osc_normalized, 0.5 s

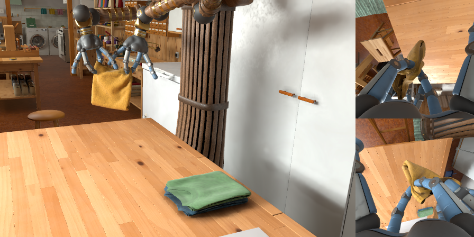R 658 141 1149, -17 18 -97, -52 82 24, 195, tips 0 -142 158, 12 0 176, 0 120 173, -12 0 175. L 522 232 1154, 25 -12 -96, -48 85 -23, 195, tips 0 151 152, 13 0 178, 0 -121 173, -10 0 176. Base. Camera 1270 1852 1440, -52 -81 -28, -84 53 3

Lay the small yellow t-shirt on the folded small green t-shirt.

[-0.238, -0.211, -0.003, -0.012, 0.027, -0.331, -1.00, 0.000, 0.000, 0.000, 0.000, 0.000, 0.000, 0.000, 0.000, 0.000, 0.000, 0.000, 0.000, -0.091, -0.051, 0.004, -0.016, 0.011, -0.323, -1.00, 0.000, 0.000, 0.000, 0.000, 0.000, 0.000, 0.000, 0.000, 0.000, 0.000, 0.000, 0.000, 0.000, 0.000, 0.000]
